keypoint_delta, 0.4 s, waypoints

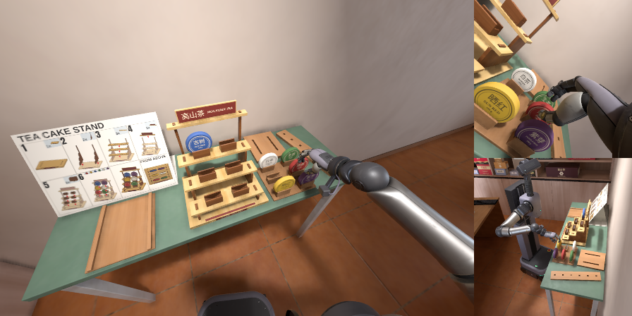R 236 411 371, -14 92 38, -31 -40 86, 28, tips 13 19 105, 20 60 105, 6 59 105, -9 34 55. Base. Head -5 45. Camera 559, 0 71 71, 100 0 0

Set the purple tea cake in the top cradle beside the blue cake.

R549522503503501496500498504t500500500i500500500m500500500r500500500 B500500500 E500500
